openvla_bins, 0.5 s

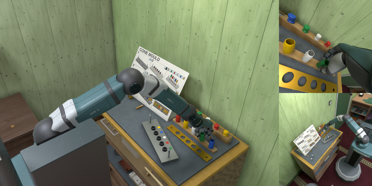R 317 214 1371, 1 80 60, 92 -24 30, 21, tips 16 27 124, 23 64 125, 7 64 125. Base. Camera 1918, -1 -80 -60

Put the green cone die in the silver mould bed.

58 126 95 128 127 127 9 129 141 125 127 124 127 127 121 126 128 128 128
